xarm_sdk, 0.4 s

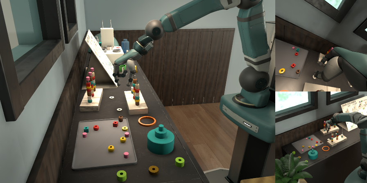R 602 -110 145, 9 17 -98, 88 -47 0, 11, tips 16 29 124, 15 66 125, 7 44 74. Base. Camera 802 690 454, -28 -88 -39, -95 31 0
arm.set_servo_cartesian([602.1, -110.1, 144.6, -179.8, -11.0, 61.6])
arm.set_gripper_position(100)
arm.move_thumb(15.5, 28.5, 124.0)
arm.move_index(15.3, 66.1, 125.0)
arm.move_middle(6.6, 43.6, 74.4)
base.move(0.0, 0.0, 0.0)

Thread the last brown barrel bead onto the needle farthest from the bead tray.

arm.set_servo_cartesian([626.2, -67.1, 68.2, -180.1, -19.3, 56.6])
arm.move_thumb(15.3, 28.3, 124.0)
arm.move_index(15.2, 65.9, 124.9)
arm.move_middle(6.5, 43.7, 74.6)
